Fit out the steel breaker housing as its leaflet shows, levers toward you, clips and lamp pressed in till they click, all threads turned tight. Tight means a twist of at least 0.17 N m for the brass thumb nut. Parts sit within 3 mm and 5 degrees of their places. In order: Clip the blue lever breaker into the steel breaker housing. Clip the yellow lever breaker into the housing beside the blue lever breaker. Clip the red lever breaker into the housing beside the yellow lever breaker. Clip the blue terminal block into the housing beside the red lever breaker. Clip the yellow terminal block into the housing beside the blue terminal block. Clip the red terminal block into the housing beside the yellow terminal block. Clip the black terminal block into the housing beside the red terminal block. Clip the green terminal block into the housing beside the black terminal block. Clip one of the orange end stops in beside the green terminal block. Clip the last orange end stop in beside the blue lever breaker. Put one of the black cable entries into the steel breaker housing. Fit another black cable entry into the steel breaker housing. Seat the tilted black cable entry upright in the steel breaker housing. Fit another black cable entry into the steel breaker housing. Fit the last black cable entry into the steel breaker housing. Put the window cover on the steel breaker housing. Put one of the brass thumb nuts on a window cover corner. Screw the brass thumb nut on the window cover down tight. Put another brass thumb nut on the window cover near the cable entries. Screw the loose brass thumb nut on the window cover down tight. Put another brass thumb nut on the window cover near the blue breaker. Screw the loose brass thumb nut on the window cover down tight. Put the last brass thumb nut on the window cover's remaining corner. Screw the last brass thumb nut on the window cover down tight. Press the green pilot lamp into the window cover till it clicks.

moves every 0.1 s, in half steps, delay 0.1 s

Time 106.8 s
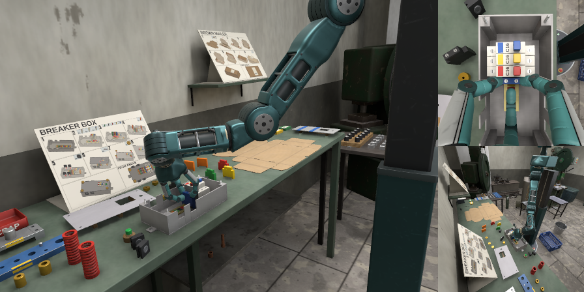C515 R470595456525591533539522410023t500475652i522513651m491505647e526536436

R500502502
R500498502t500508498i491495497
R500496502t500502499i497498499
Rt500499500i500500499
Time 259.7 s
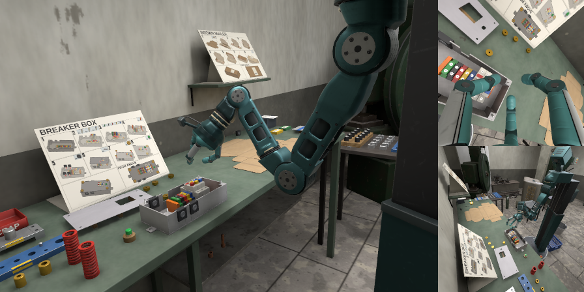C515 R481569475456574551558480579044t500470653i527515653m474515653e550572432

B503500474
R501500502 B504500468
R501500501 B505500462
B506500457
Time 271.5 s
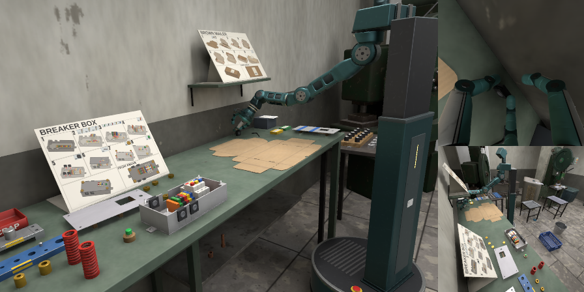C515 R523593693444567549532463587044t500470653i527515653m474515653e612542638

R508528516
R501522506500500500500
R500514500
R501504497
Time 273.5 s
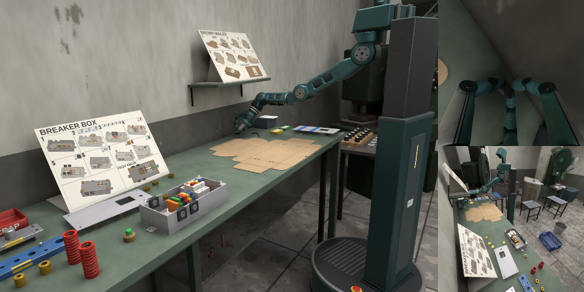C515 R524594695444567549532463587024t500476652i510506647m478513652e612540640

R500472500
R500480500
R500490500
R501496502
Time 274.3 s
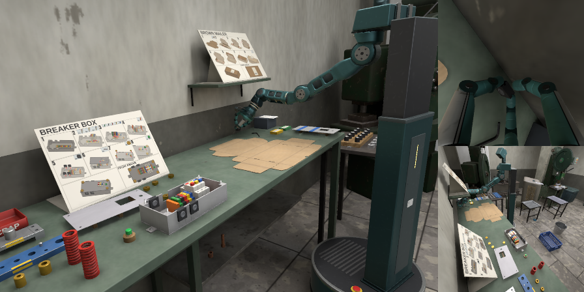C515 R524589695444566549533463587024t500476652i510506647m478513652e612542639

R515484474500508523500
R530502458502510534500
R550510436501512539500
R561506420498512542500
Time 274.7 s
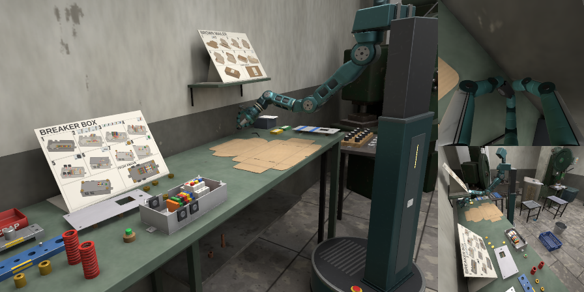C515 R530587687435553554546471584024t500476652i510506647m478513652e625560628

R563498404493508535500
R551488400489502524500
R514482406485490498500
R479484421483480473500
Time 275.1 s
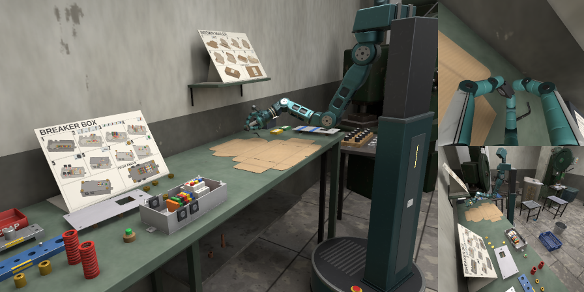C515 R539585667428548550550485586024t500476652i510506647m478513652e639573614

R458480448489480455500
R458480470493482448500t500509497m514493494
R462478481501484452500
R468480482509486466500
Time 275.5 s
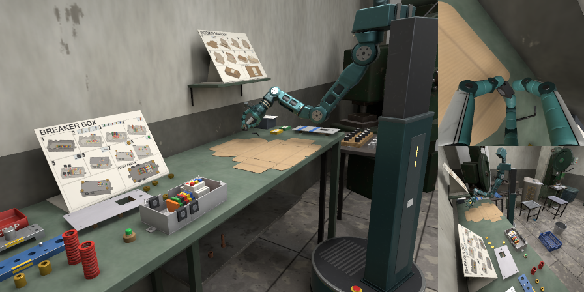C515 R531582658442572539531476592024t500476652i510506647m478513652e622562620

R473496484516488488500
R474510485516488507500
R478510490514490510500
R479500497510492505500
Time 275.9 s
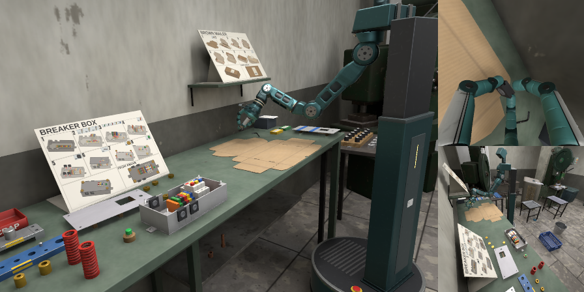C515 R526582656440569542523465591024t500475652i510506647m478513652e618561618

R487496499
hold
hold
hold
hold
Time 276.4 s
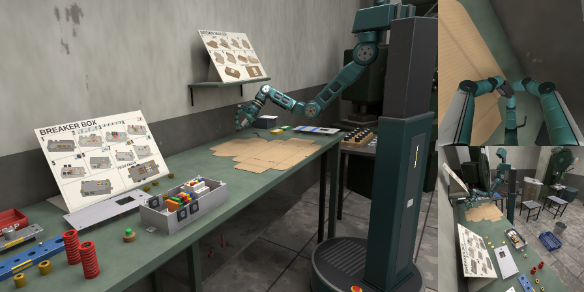C515 R524582655439567542522463590024t500475652i510506647m478513652e617560618

B498500496
B493500489
R500500500 B488500480
B483500473
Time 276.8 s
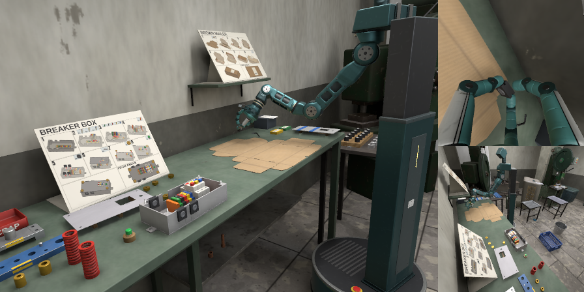C515 R528582658441568544524463590024t500475652i510506647m478513652e620560618

R504496499 B478501465
B473501458
B468501452
B464502446
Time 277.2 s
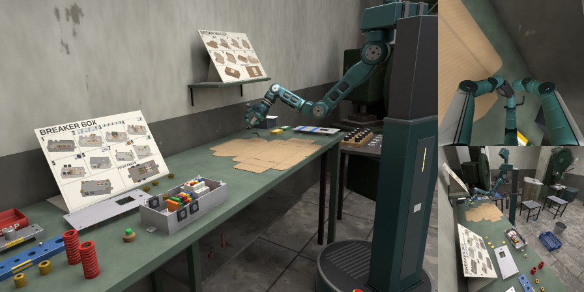C515 R544582666446568550535463586024t500475652i510506647m478513652e631560615

R502498499 B461502438
B458503433
B455503429
R500500500 B452503425
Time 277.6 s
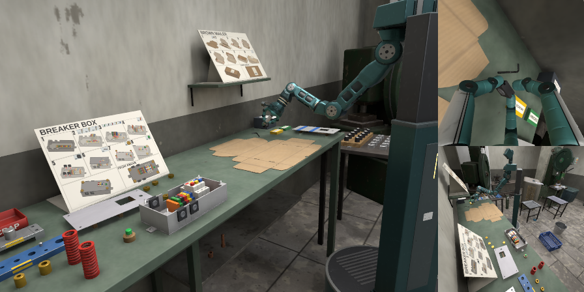C515 R573582675457568560551463578024t500475652i510506647m478513652e648560608

R500500500 B450504421
B448504417
B447504416
B446504416
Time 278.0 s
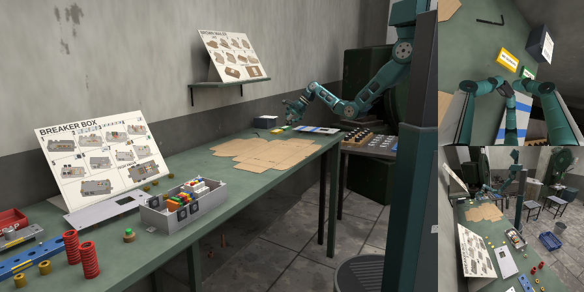C515 R609582677472568568568463564024t500475652i510506647m478513652e666560595

B446505414
B446505414
B447505416
B448504419
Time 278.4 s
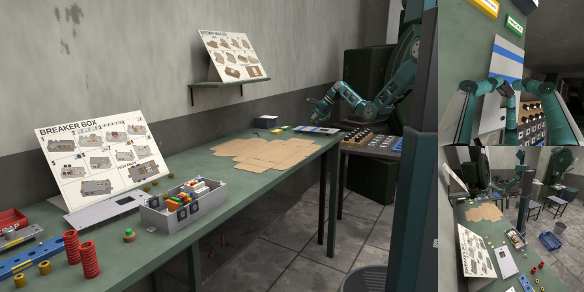C515 R648582671490567573582463544024t500475652i510506647m478513652e682560577

B449504422
B452504425
B454504427
B458504434
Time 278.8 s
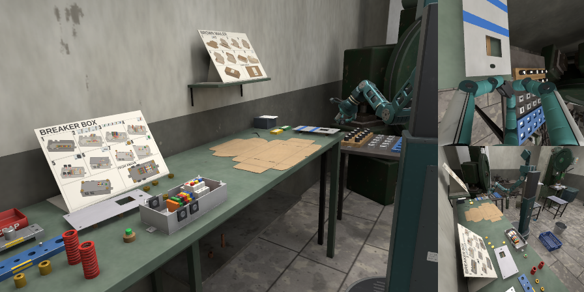C515 R680582656507567574590463525024t500475652i510506647m478513652e692560557

B460503440
B465503446
B468502452
R498500502 B473502459
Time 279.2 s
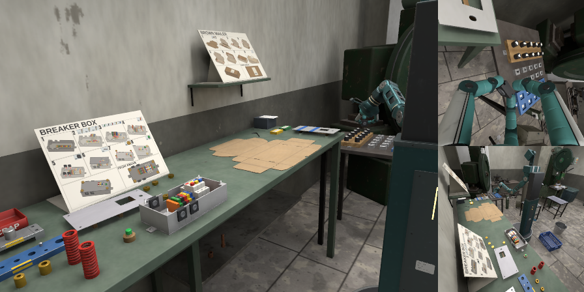C515 R701582641520567571593463509024t500475652i510506647m478513652e696560541

R499502502 B478502467
B483501474
R499502502 B487501482
R497500503 B492501489
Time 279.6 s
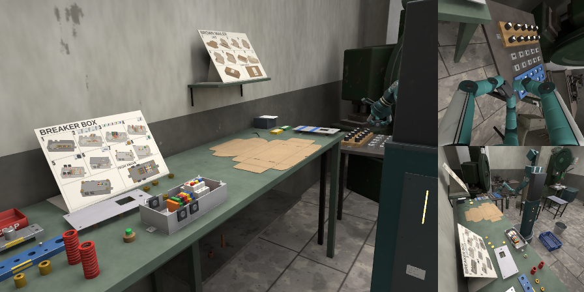C515 R710582632526567569593463501024t500475652i510506647m478513652e696560533

B496501495
B493501496
B483501493
B470501491
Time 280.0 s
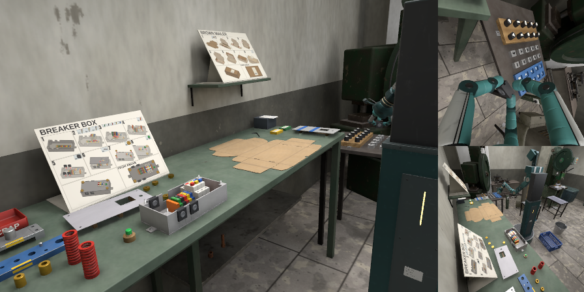C515 R711583630527568568593464499024t500475652i510506647m478513652e695560530

B458501493
B448501492
B441501490
B436501488
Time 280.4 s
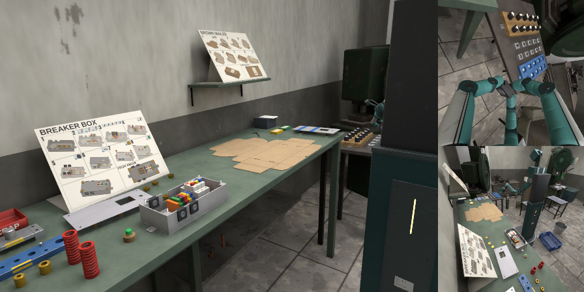C515 R704582612531567567593463495024t500475652i510506647m478513652e683560514

B434500487
B434500487
B436500486
B440500485
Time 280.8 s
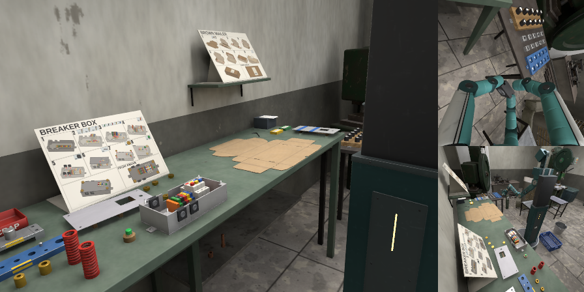C515 R692582591534567566592463490024t500475652i510506647m478513652e666560494

B446500487
B456500489
R504504503 B467499492
B478499495
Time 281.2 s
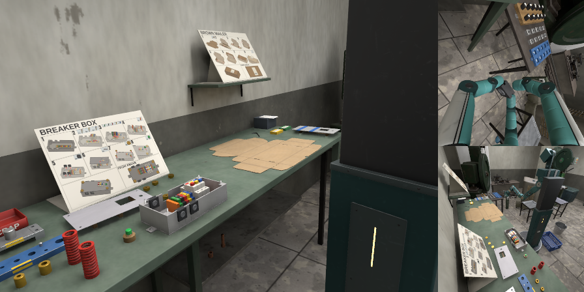C515 R682581576537567564592463486024t500475652i510506647m478513652e654560480

hold
B497499502
B497499512
B492499524
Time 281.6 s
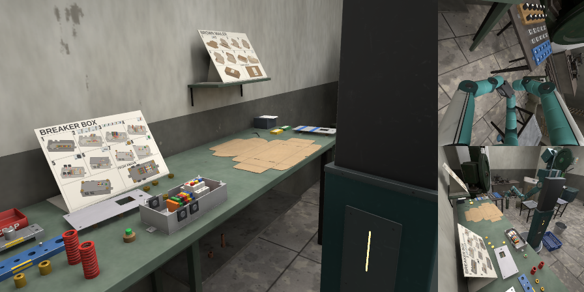C515 R678582575535568565592463488024t500475652i510506647m478513652e650560478

R495496498 B488499536
B484499547
R493496499 B481498556
B479498564
